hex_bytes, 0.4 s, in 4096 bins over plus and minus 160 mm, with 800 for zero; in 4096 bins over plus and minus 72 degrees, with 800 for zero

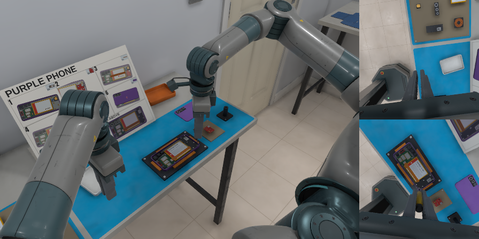R 63 616 643, 0 100 0, 0 0 100, 14. L -171 569 383, 0 100 0, -70 0 71, 9. Base. Camera 1545, 0 66 75, 100 0 0

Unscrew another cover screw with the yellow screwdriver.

7FE80277C7FC7FC8D8FFF800800800800800800ECE800800800
